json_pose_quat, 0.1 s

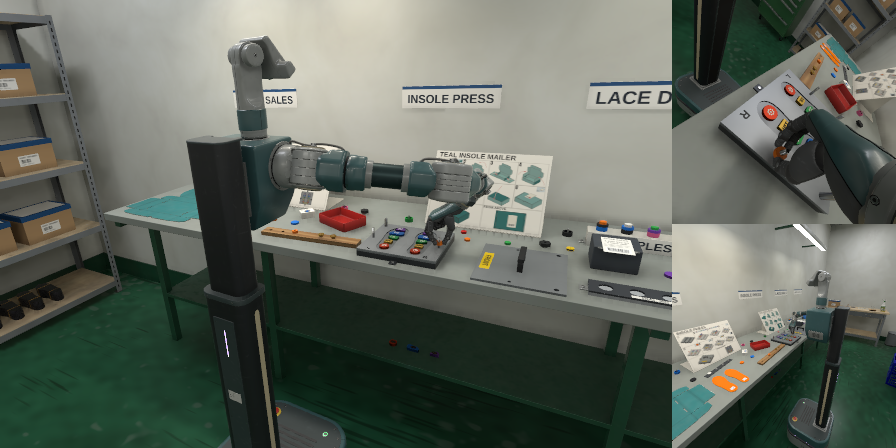R 450 -397 54, 0 0 -100, -19 98 0, 14, tips 15 33 124, 24 61 125, 6 62 124, -10 43 56, -22 42 51. Base. Camera -795 -733 603, 81 47 -35, 49 -87 -4
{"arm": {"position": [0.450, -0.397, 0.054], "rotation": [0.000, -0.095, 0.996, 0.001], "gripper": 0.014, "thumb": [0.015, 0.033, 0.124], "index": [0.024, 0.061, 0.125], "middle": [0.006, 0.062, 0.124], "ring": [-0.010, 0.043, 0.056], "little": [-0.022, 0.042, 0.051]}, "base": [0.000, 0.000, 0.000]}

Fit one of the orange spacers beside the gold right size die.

{"arm": {"position": [0.450, -0.398, 0.045], "rotation": [0.001, -0.095, 0.996, 0.000], "gripper": 0.000, "thumb": [0.015, 0.041, 0.122], "index": [0.023, 0.057, 0.124], "middle": [0.006, 0.058, 0.123], "ring": [-0.011, 0.043, 0.056]}}
